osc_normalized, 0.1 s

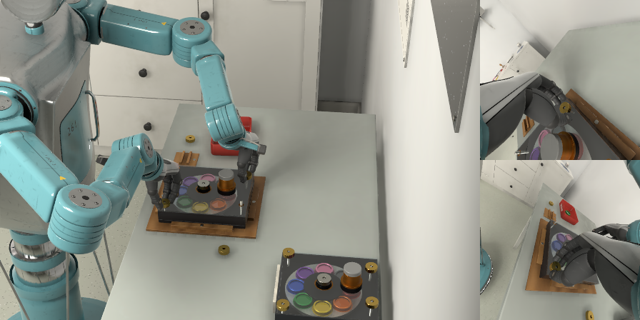R 348 -74 61, -1 0 -100, 44 90 0, 16, tips 15 31 124, 24 63 125, 7 62 125. L 520 51 63, 0 0 -100, -21 -98 0, 28, tips 15 -25 124, 23 -69 125, 6 -68 125. Base. Camera 690 -1465 1150, -10 82 -57, 99 12 -1

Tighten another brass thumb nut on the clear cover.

[0.001, 0.005, 0.006, 0.000, -0.012, -0.057, 0.96, -0.006, -0.043, 0.012, 0.007, 0.021, 0.005, 0.002, 0.019, 0.005, 0.003, -0.001, -0.007, -0.001, -0.001, 0.063, 0.53, -0.006, 0.012, 0.006, 0.000, 0.000, 0.000, 0.000, 0.000, 0.000, 0.000, 0.000, 0.000]
